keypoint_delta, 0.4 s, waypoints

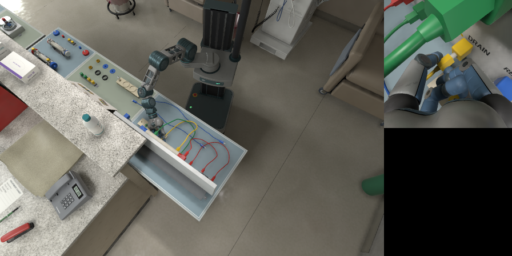R -254 1415 560, 25 65 -72, -75 60 29, 9, tips 0 -27 165, -16 0 125, 0 1 146, 23 0 95. Base. Camera 2247, -3 91 41, 100 3 0

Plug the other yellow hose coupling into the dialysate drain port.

R496499496493506503506495498t500533485i496500496m500482486r501500503 B500500500
